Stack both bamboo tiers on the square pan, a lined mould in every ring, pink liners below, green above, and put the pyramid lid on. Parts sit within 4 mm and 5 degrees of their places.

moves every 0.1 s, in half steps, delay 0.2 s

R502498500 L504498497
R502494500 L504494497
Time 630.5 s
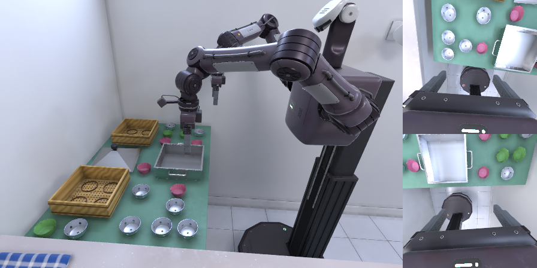C528 R521595520501600500499500600110e584510560 L493601422500600500499500600110e556518382

R504480497e493482495 L502480500e497486507
R504464497e493464495 L502464500e495468507
R504452499e495454495 L504452499e497458507
R504448499e495456495 L504450497e497458507
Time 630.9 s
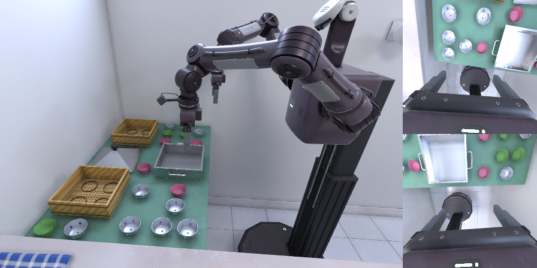C528 R521591520501600500499500600110e584506560 L492597422500600500499500600110e556514382

R502450498e495456495 L504452497e497460507
R502456498e493458495 L504456499e497462507
R502460500e493460495 L502460500e495464507
R504468499e491462498 L502468500e495466505
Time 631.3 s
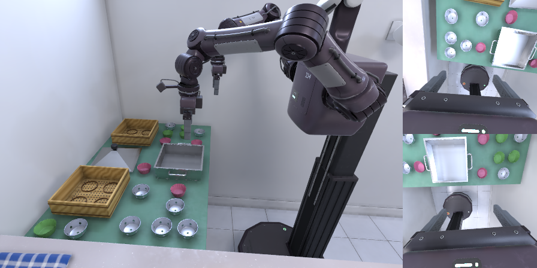C528 R521582520501600500499500600110e584498560 L493588422500600500499500600110e556507382

R504482499e489474498 L504482499e493478503
hold
hold
R502498498
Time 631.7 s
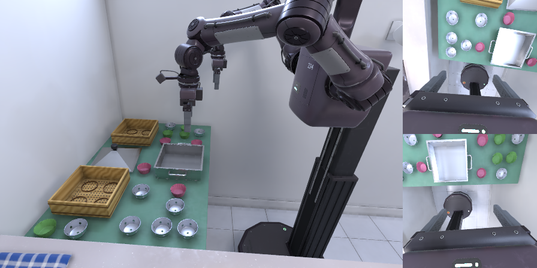C528 R521576520501600500499500600110e584490560 L493582423500600500499500600110e556499382

hold
L504498497
B500498504
B500493513
B500486525
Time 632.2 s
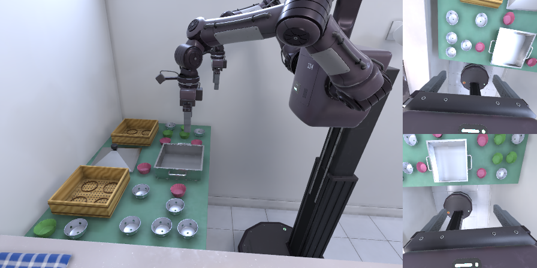C528 R521576520501600500499500600110e584490560 L493582422500600500499500600110e556499382

B499480537
B499475547
B500470556
B500466564
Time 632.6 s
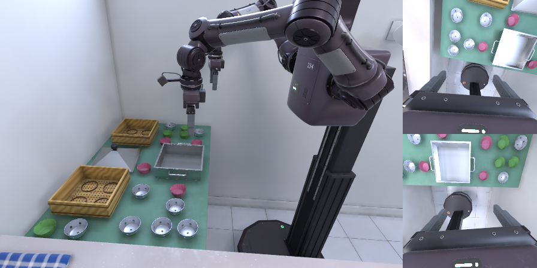C528 R517576517501600500492500600110e577490562 L495582417500600500492500600110e561499382

B500463570
B501461573
B501459575
B501459576
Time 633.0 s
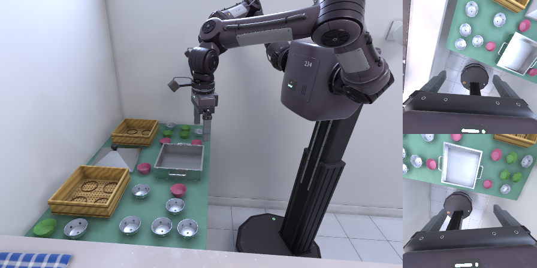C528 R506576507501600500470500595110e551490564 L507582406500600500470500596110e581499386

B501461574
B501463570
B500466564
B500470557
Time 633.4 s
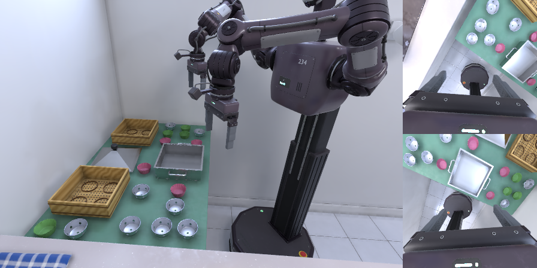C528 R496576495501600500449500586110e528490560 L520582396500600500449500586110e597499393

B500475548
B500479539
B499485528
B499492516
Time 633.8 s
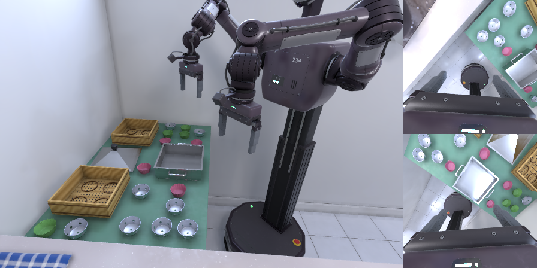C528 R491576484501600500435500576110e513490554 L531582391500600500436500577110e607499400

hold
L506498499
hold
hold
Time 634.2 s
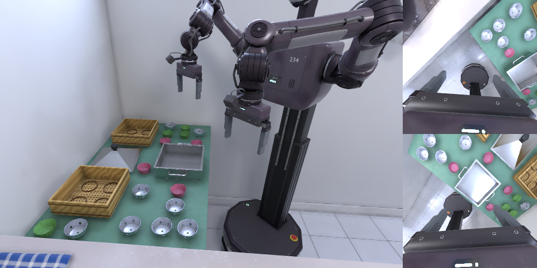C528 R490576482501600500432500574110e511490553 L534582390500600500433500574110e609499402

hold
hold
hold
hold
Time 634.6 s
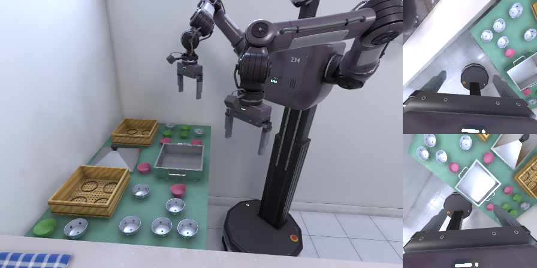C528 R490576482501600500432500574110e511490553 L534582390500600500433500574110e609499402

hold
R503506514498502502460
R498518531498506502460
R492532556497510505460
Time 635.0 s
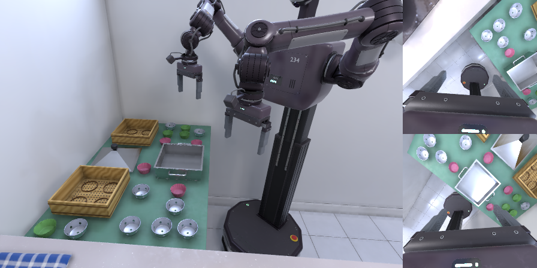C528 R490576482501600500432500574110e511490554 L534582390500600500433500574110e609499402

R486544578495514507500
R484552588493516507460e503546581
R480552589495516507460e510546577
R476552588496516509468e518546572
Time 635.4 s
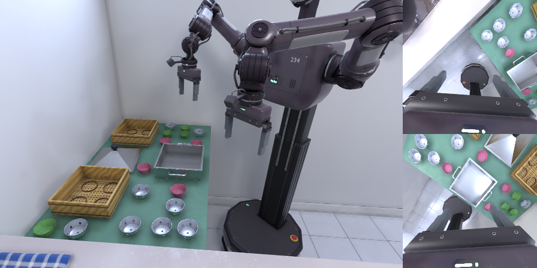C528 R487585495497600497439500579079e510500571 L534582390500600500433500574110e609499402

R471552585496518509500e523546569
R466550580496516509500e522552561
R462550578498516509500e522550553
R454552578498516509500e525526536
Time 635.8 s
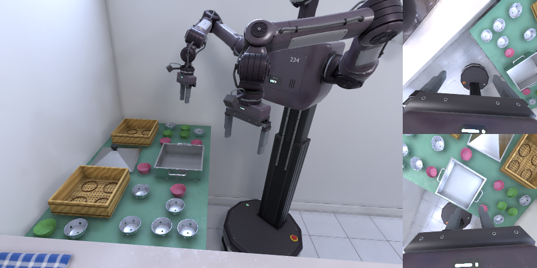C528 R482596512491599494448501586040e514508584 L534582390500600500433500574110e609499402

R447552575498516509500e522500520
R440552570498518511500
R434552563498518511500
R426552552498516511500
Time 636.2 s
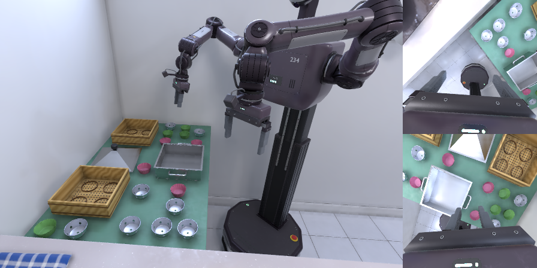C528 R469609530484598492460501592040e520514594 L534582390500600500433500574110e609499402

R421552545498516509500
R415552534498516509500
R413552524498516511500
R411550515498518513500
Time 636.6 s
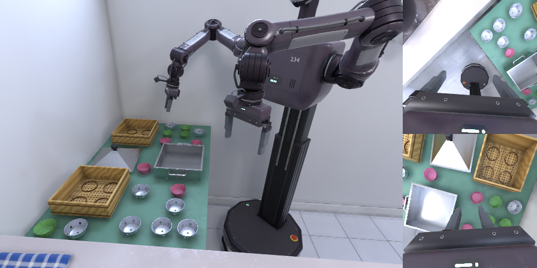C528 R454619540477597492470501596040e518519593 L534582390500600500433500574110e609499402

R410550509500518510500
R411550502500518510500
R414554498500518510500
R413552490498516511500
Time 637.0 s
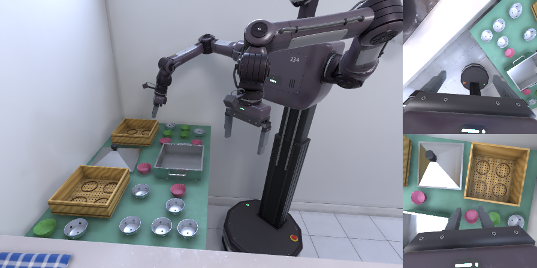C528 R434631543469595494483500599040e511541592 L534582390500600500433500574110e609499402

R413552482498516511500
R415548479500516510500
R420546476502516510500
R439534479501512508500
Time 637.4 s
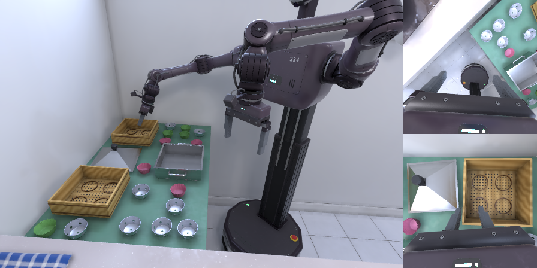C528 R413644542462592498495501600040e506565579 L534582390500600500433500574110e609499401

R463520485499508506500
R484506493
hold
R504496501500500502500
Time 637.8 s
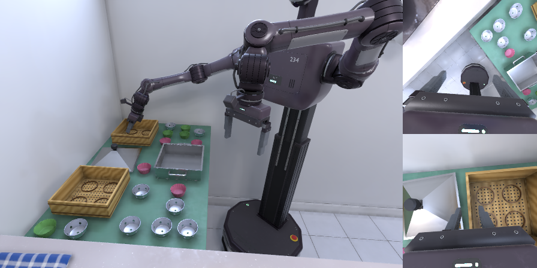C528 R399652538457590502504500600040e500572561 L534582390500600500433500574110e609499401

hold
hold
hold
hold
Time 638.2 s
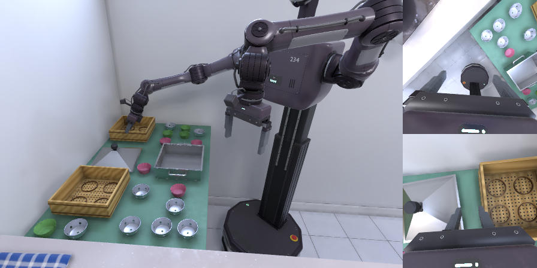C528 R398653538456590502505500600040e500572560 L534582390500600500433500574110e609499401

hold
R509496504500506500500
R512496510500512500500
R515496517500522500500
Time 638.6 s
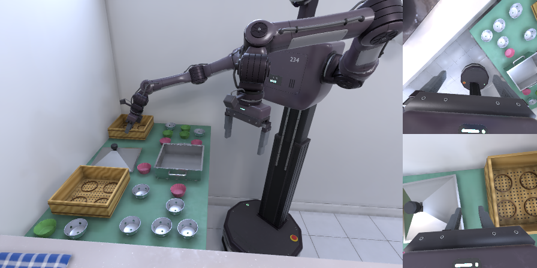C528 R398653538456590502505500600040e500572560 L534582390500600500433500574110e609499401

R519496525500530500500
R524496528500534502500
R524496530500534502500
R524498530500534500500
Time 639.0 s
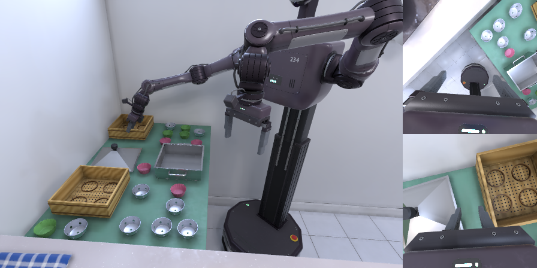C528 R401653541458590509520500598040e501573562 L534582390500600500433500574110e609499401

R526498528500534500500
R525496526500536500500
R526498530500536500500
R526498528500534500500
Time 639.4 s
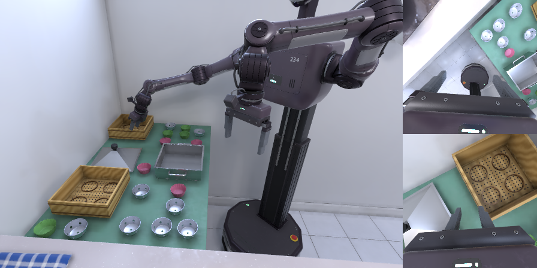C528 R405653548461590520545500589040e502575565 L534582390500600500433500574110e609499401

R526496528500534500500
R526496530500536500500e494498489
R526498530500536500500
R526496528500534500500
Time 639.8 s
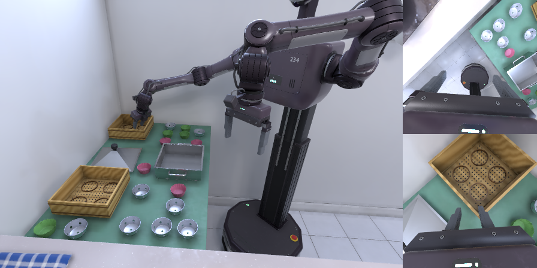C528 R410653555469590530570500571040e503576565 L534582390500600500433500574110e609499401

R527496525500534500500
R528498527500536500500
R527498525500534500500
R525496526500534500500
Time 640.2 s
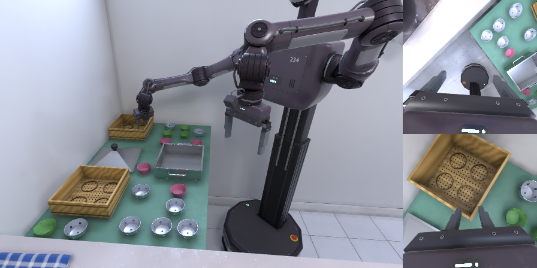C528 R415653561478590538587500550040e503576563 L534582390500600500433500574110e609499402

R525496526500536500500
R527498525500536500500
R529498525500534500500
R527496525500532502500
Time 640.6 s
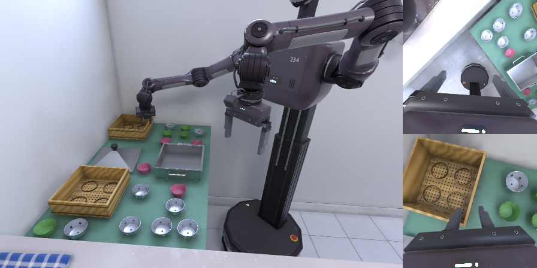C528 R420653567489590542597500525040e502576561 L534582390500600500433500574110e609499402

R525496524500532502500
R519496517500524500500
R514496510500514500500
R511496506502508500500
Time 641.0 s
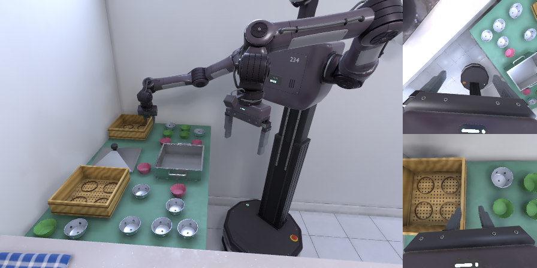C528 R424653572498590543600501503040e502576561 L534582390500600500433500574110e609499402

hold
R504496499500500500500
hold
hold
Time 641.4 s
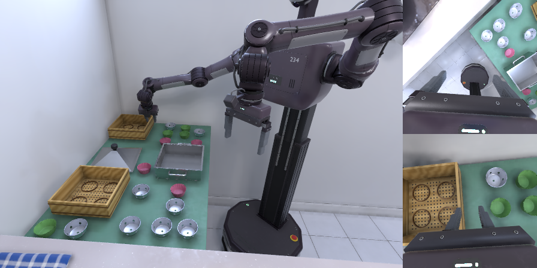C528 R426653573502590544600500495040e501576560 L534582390500600500433500574110e609499401

R506498499
hold
B503500496
B510498486
B521495473
B530493460
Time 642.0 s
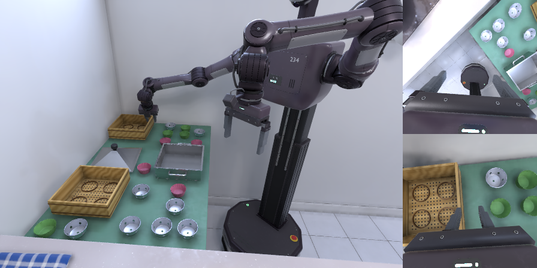C528 R426652574502590544600500495040e501576560 L533582390500600500433500575110e608499401

B536492452
B539491449
B538491451
B532492457
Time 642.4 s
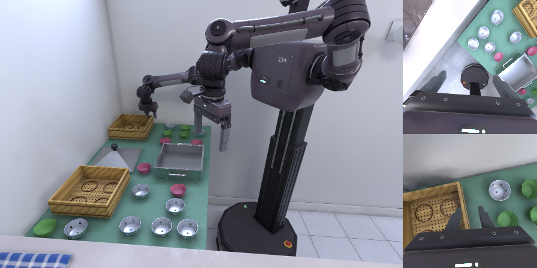C528 R423653591508590543598500482040e497576566 L505583395500600500443500582110e585499397

B523494467
B514497480
hold
hold
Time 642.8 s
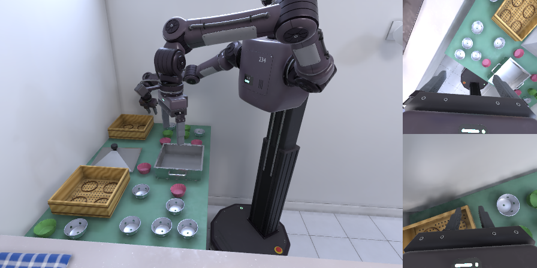C528 R422653608513590542596500470040e493576576 L480582403500600500454500589110e558499395

hold
hold
hold
hold
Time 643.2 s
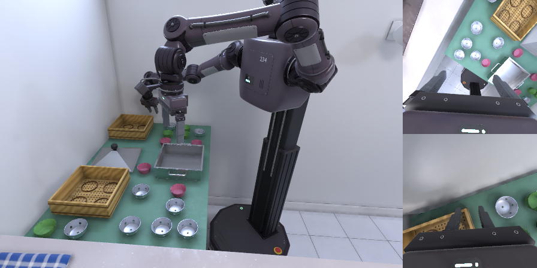C528 R423652608513590542595500470040e492576576 L482582403500600500454500589110e556499395

hold
hold
hold
R506494497
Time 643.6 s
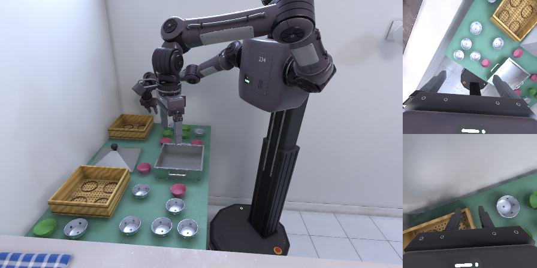C528 R422653608513590542595500470040e492576576 L480582403500600500454500589110e556499395

R499496494500498500500
R490494488498492502500
R478488480499488504500
R468482471499482506500e488490490 L504500499
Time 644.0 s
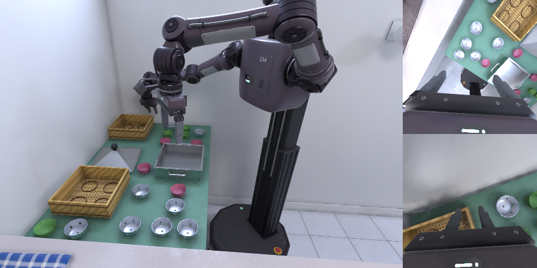C528 R422653607512590542596500471040e492576576 L481582403500600500454500589110e556499395

R458476461497476507500e484486489
R450470452498470509500e483486487
R442466440498464509500e483486485
R436462431496458509500e483484483
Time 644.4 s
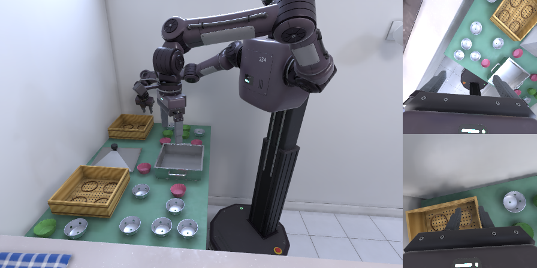C528 R413649600502591541599504487040e490574575 L480582403500600500454500589110e556499395

R434460419496454509500e483484483
R438458408498448509500e481478483
R442456399500444508500e478474482
R449452392501442506500e478472482
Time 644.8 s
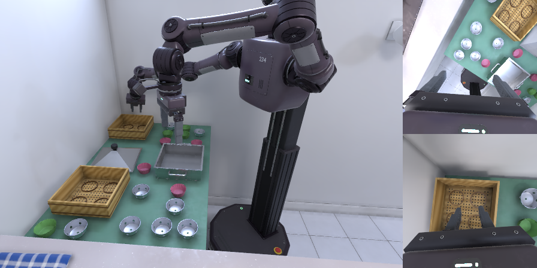C528 R398641584483592536597511520040e487571572 L480582403500600500454500589110e556499395

R458454384501438506500e478472480
R467458380501434504500e480472481
R481464379504432501500e479472477
R496470381506432499500e482470479
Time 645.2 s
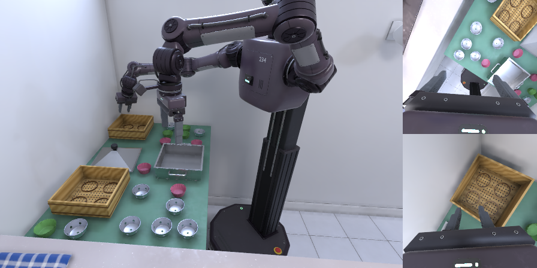C528 R387632559464590524578514561040e484565570 L480582403500600500454500589110e556499395

R509478386506432497500e482468481
R523486396509434492500e484468481
R537494406510436490500e484468479
R548500418510438488500e486466482
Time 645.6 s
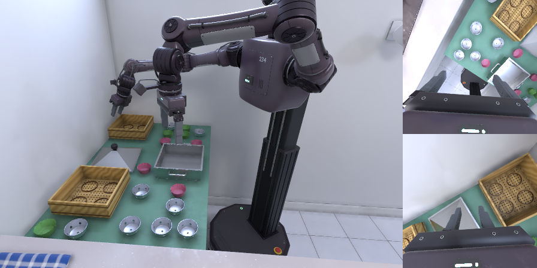C528 R387626531458591506531508595040e480557567 L481582403500600500454500589110e556499395

R557508434512440488500e489470486
R562514450512444486500e492472487
R567518465511448482500e491470485
R569518477511452482500e492470487
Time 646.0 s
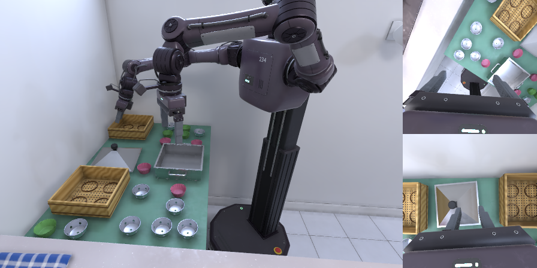C528 R397628517465594497490499600040e478551566 L480582403500600500454500589110e556499395

R569518489511456482500e494474491
R567518500510462480500e493478487
R562518507508466480500e493476487
R559516511507472482500e497480493
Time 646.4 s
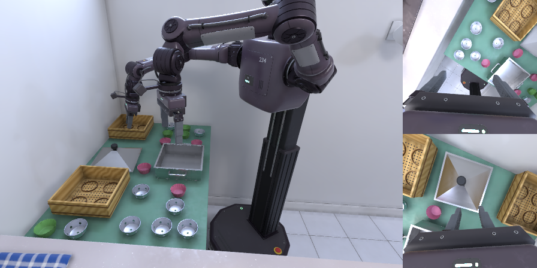C528 R411632513480598495456495590040e477545566 L480582403500600500454500589110e556499395

R554512514507476484500e497482493
R548510515506480487500e499484492
R539508515504484489500e498488490
R531504513504488491500e496490491
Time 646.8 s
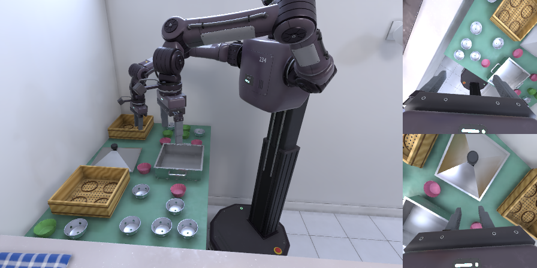C528 R424636516494600498436498577040e478539566 L480582403500600500454500589110e556499395

R522502508503492493500
R513502504501496496500
hold
hold
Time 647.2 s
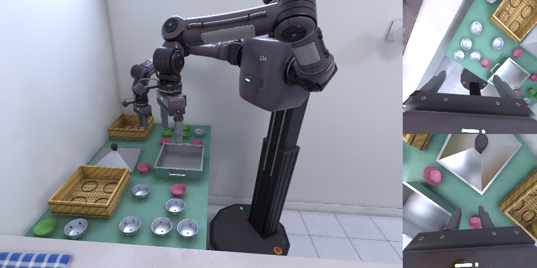C528 R428637518500600500431500572040e478537566 L480582403500600500454500589110e555499395

hold
hold
R506496499
R508494499
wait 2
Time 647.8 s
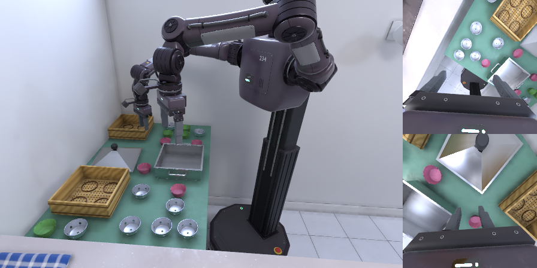C528 R428637518500600500431500572040e478537566 L480582403500600500454500589110e555499395

hold
R501502516500496500500
R499508537500488500500
R494514564500478500500
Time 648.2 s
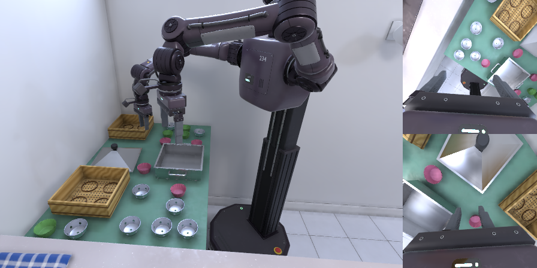C528 R428637519500600500430500572040e478537567 L480582403500600500454500589110e555499395

R490520587500470500500
R488524598500466500500
R489524602502466500500
R489522602502464500500
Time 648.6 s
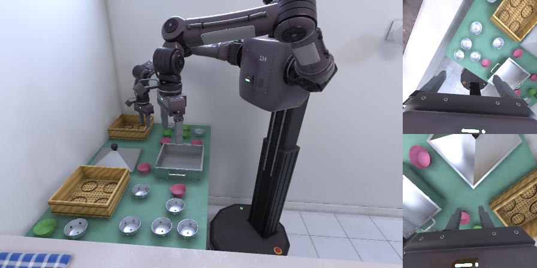C528 R426641534500600500419500558040e480538572 L481582403500600500454500589110e555499395

R488522600500464500500e512522520
R488522600500464502500e512526520
R489522602500464502500
R488522598500466500500
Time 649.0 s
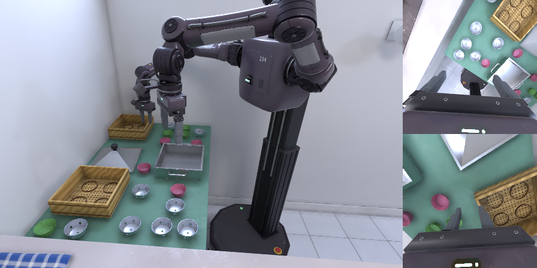C528 R423647557501600500406501534040e484541579 L481582403500600500454500589110e555499395

R489522594502468500500
R492514569502474502500
R496508543500484502500e494518491
R502502520500492500500e498518490
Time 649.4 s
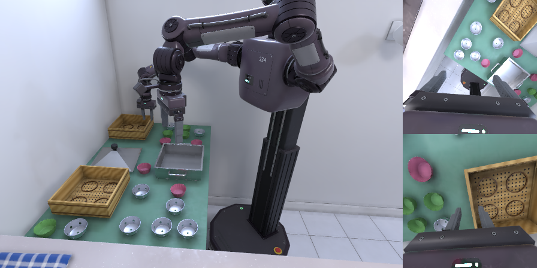C528 R419652578501600500401501510040e485544581 L480582403500600500454500589110e556499395

hold
hold
hold
R502524498
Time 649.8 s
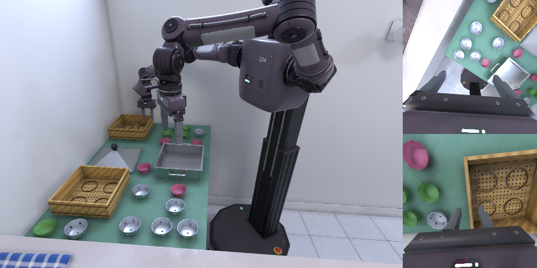C528 R419653582500600500400500504040e485547581 L481582403500600500454500589110e556499395

R502552498500500502500
R501560496
R502552498
R504538497
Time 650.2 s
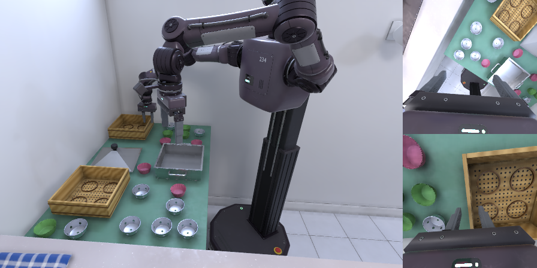C528 R418662582500600500400500505040e484552577 L480582403500600500454500589110e556499395

R506522499500500500460
R506510499
hold
R504498499
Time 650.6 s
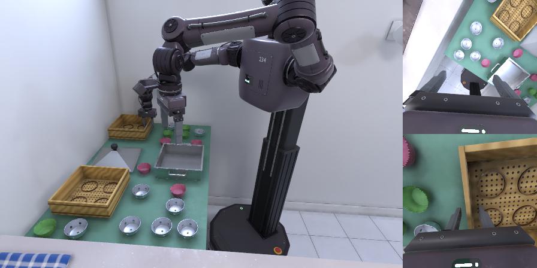C528 R418669582500600500400500505040e483557573 L480582403500600500454500589110e556499395

hold
hold
hold
hold
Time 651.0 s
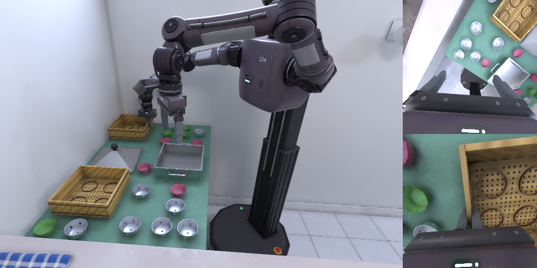C528 R418669582500600500400500504008e483557573 L480582403500600500454500589110e556499395

hold
R511492492
R519484484
R533470469
R544456453
R556448441
